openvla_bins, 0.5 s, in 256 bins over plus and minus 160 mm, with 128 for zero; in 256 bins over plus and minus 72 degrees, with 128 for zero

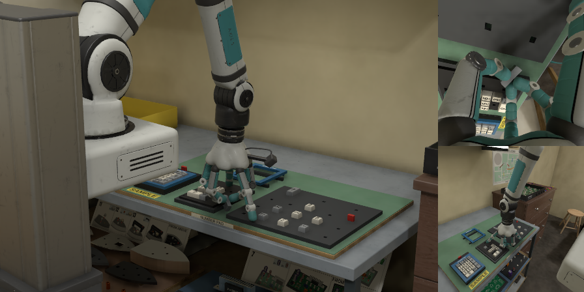R 16 127 1668, -7 95 31, -97 1 -24, 10, tips 0 -14 132, 102 -33 138, 7 9 131, -8 11 133, -103 -34 138. Base. Camera 640, 0 -96 -29

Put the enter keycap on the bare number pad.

128 125 127 128 128 128 0 128 128 128 122 130 132 128 128 128 128 128 128 132 129 130 128 128 128
